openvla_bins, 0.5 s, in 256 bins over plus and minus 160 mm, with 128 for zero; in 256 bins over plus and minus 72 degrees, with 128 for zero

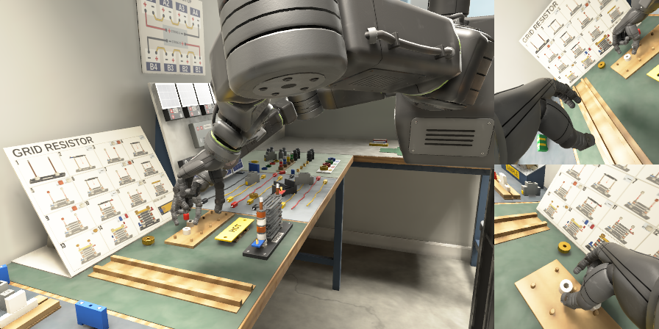R -159 147 916, 1 99 -13, -100 2 2, 22, tips 13 15 105, 13 63 106, 5 36 62, -8 34 56, -17 33 50. L -84 76 659, 2 98 22, 92 7 -39, 52, tips 12 -7 104, 20 -71 105, 6 -72 105, -8 -34 56, -18 -33 50. Base. Camera 378, -2 -98 -22

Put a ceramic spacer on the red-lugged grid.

129 138 127 128 128 128 28 128 133 128 128 119 128 128 128 128 128 128 128 128 128 128 128 128 128 128 128 128 164 128 128 128 128 128 128 128 128 128 128 128 128 128 128 128 128 128 128
